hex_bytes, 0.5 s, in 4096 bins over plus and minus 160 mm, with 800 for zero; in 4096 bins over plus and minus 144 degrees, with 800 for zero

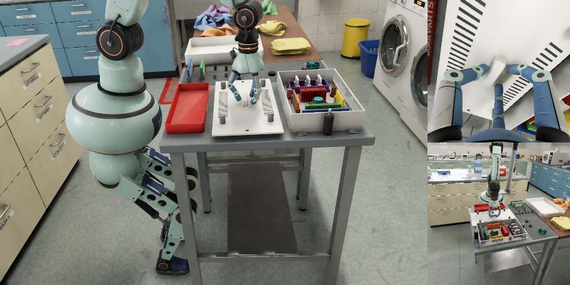R 76 476 1003, -2 100 -1, 100 2 -4, 42, tips 0 -29 146, 24 14 146, -25 15 147. Base. Camera 513, -4 54 84, 100 7 0

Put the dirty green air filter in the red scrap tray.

70E9B756E7FC7FD8D8C4F8008337FC7DF7EC8028377DA807800800800
